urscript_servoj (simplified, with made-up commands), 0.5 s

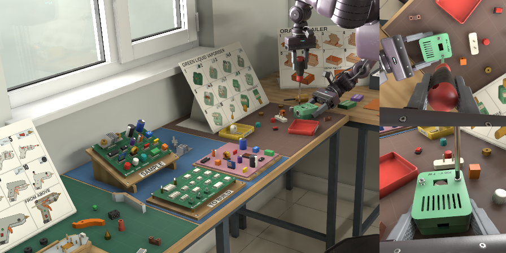R joints 61 46 -121 84 13 25 -125, 454 -67 757, 20 87 -45, 97 -23 -1, 66. L joints 104 2 -111 81 -71 18 139, 481 -41 949, -1 -1 -100, 51 86 -1, 33. Torso joints 743. Base. Camera -827 1508 1478, 75 -56 -36, -62 -78 -6
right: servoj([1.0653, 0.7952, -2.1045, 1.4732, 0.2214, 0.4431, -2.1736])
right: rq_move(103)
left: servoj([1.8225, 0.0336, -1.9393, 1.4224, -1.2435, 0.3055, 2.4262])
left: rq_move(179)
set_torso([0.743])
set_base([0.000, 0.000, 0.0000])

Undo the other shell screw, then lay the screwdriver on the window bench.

right: servoj([1.0660, 0.7966, -2.1047, 1.4747, 0.2223, 0.4429, -2.1746])
right: rq_move(126)
left: servoj([1.7972, 0.0353, -1.9100, 1.4120, -1.2737, 0.2793, 2.6757])
left: rq_move(202)
set_base([0.000, 0.000, 0.0001])
